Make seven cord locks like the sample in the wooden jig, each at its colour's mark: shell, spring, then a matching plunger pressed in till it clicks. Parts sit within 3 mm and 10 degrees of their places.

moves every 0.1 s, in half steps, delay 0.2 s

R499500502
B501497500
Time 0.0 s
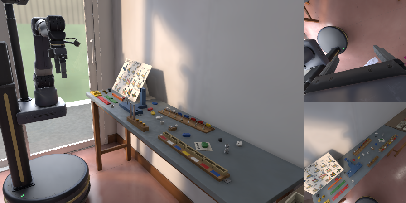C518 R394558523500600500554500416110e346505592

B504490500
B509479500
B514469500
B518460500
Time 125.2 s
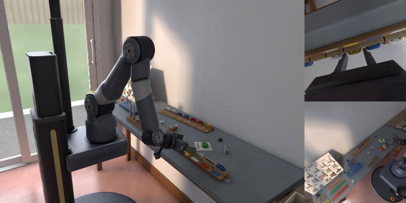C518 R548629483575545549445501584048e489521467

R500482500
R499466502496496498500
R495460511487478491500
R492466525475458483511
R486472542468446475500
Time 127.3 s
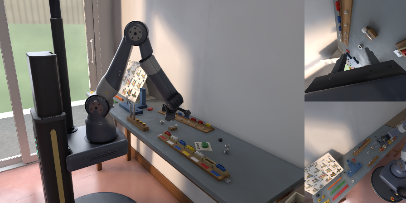C518 R526616551496562579496579438059e485508506

R467502593499436462500
R468502591501434462500
R470502592503434462500
R469504590505436462500
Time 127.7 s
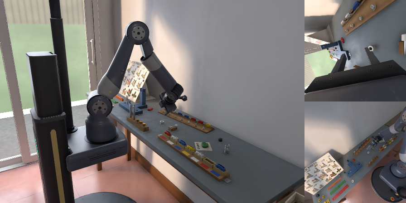C518 R518617572478568570549570448059e485509518

R469506590505434462500
R470508588507434463500
R470508583508434466500
R472510580508432466500
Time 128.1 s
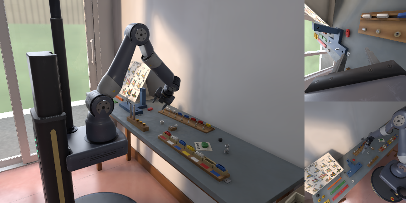C518 R512618592466575557585550484059e484511531

R474512576510432467500
R475514573511432468500
R477516565513434469500
R482518551512436470500
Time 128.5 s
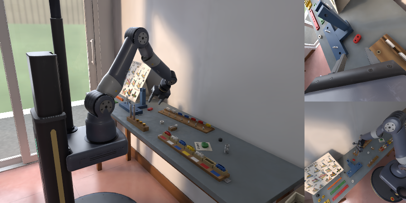C518 R506620610461582542591526533059e483516544

R487520536510442476500
R493522519508462484500
R497522505504482491500
R499512497502494496500
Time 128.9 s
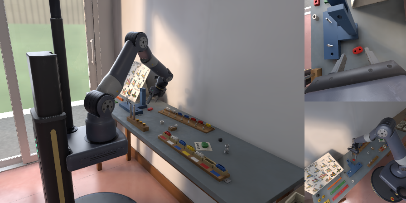C518 R502625622462587530567504574059e482521554

hold
hold
hold
hold
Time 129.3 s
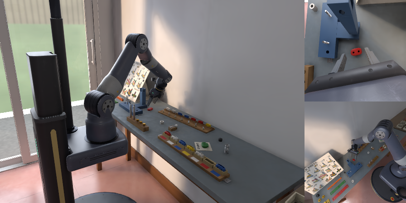C518 R501628623463588529561500579059e482523556

hold
R500498496
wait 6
R498524499500502500500
R498546499500504500500
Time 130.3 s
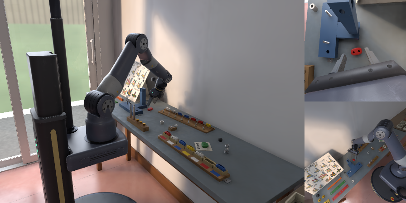C518 R502628623463588529561500579059e482523556

R500544500
R501526498
R501516498501502498500
R499510497
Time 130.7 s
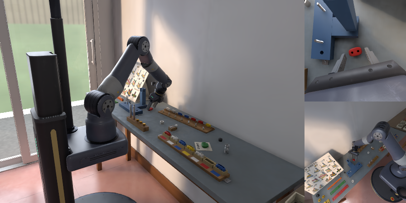C518 R501636623463588529563500578059e484526558

R498504499
hold
R498498499500500500480
hold
hold
